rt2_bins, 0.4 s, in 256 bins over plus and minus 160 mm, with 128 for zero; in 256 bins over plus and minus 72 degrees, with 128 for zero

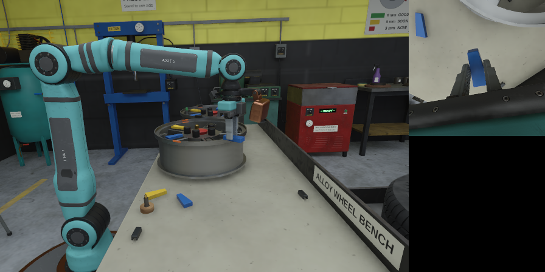R 345 -482 202, 0 0 -100, 100 -6 0, 24. Base. Camera -382 -808 435, 82 49 -28, 51 -86 -3

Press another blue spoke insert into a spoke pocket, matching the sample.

0 164 188 125 128 128 83 255 128 128 128
